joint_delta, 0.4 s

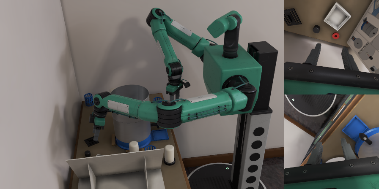R joints 127 20 -118 136 -74 57 144, 336 -60 212, 0 0 -100, 66 75 0, 45. L joints 98 25 -103 70 -94 72 53, 788 168 207, 31 3 -95, -12 99 0, 52. Torso joints 638. Base. Camera 600 1412 1150, -5 -86 -51, -99 9 -6

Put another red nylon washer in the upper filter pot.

R500500501500500500500500 L423401459327435486733500
